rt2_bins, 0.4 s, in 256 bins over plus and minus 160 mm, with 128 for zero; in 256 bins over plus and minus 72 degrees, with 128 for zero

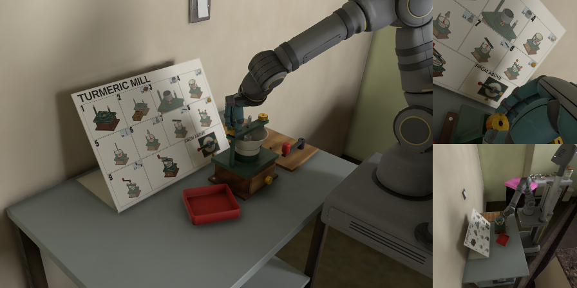R 430 208 180, -1 1 -100, 89 -46 -2, 18, tips 14 24 104, 18 55 105, 4 55 104. Base. Camera -87 907 640, 55 -67 -50, -76 -65 5

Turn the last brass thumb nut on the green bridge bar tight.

0 128 128 128 128 128 50 245 128 126 129 128 130 129 128 128 128 128 128 128
